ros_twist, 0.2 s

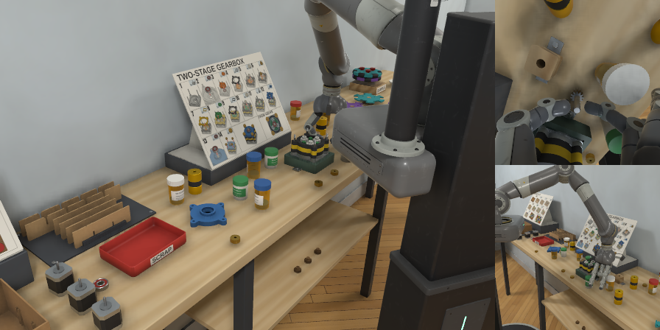R 623 -91 35, 0 0 -100, -54 -84 0, 22, tips 0 -24 158, 30 124 157, 0 21 160, -30 122 159. Base. Camera -662 644 647, 85 -29 -44, -32 -95 1

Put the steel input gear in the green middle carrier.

twist: {linear: {x: 0.000, y: 0.000, z: 0.000}, angular: {x: 0.00, y: 0.00, z: 0.00}}
gripper: {position: 0.014}
thumb: {thumb_x: 0.000, thumb_y: 0.020, thumb_z: 0.000}
index: {index_x: 0.000, index_y: 0.000, index_z: 0.000}
middle: {middle_x: 0.000, middle_y: -0.025, middle_z: 0.000}
ring: {ring_x: 0.000, ring_y: -0.006, ring_z: 0.006}
cmd_vel: {linear: {x: 0.000, y: 0.000}, angular: {z: 0.00}}
